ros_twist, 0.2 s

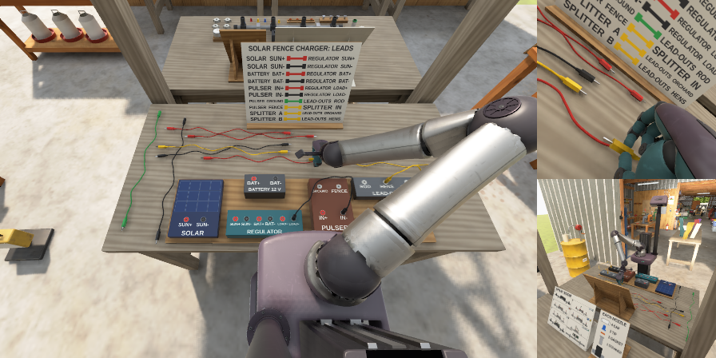R 492 -32 889, 0 0 -100, 100 0 0, 0, tips 18 35 106, 18 56 109, 6 44 65, -10 41 58, -21 41 53. Base. Head 0 62. Camera 6 153 1642, 47 0 -88, 0 -100 0

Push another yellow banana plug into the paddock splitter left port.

twist: {linear: {x: 0.000, y: 0.000, z: 0.000}, angular: {x: 0.00, y: 0.00, z: 0.00}}
gripper: {position: 0.000}
thumb: {thumb_x: 0.000, thumb_y: 0.000, thumb_z: 0.000}
index: {index_x: 0.000, index_y: 0.000, index_z: 0.000}
middle: {middle_x: 0.000, middle_y: 0.005, middle_z: -0.008}
ring: {ring_x: -0.005, ring_y: 0.004, ring_z: -0.002}
little: {little_x: -0.002, little_y: 0.006, little_z: -0.005}
cmd_vel: {linear: {x: 0.000, y: 0.000}, angular: {z: 0.00}}
head: {pan: 0.00, tilt: 0.00}
